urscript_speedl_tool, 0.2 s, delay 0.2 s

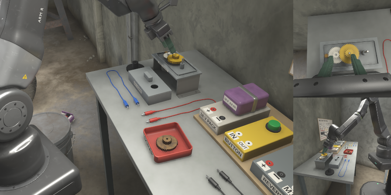R 85 460 948, 45 87 21, 42 0 -91, 44. Base. Camera 593, 0 59 81, 100 -1 0

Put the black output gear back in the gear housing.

speedl(in_tool([-0.099, -0.095, -0.012, 0.02, 0.22, -0.03]), a=5)
rq_move(154)
set_base([0.000, 0.000, 0.00])
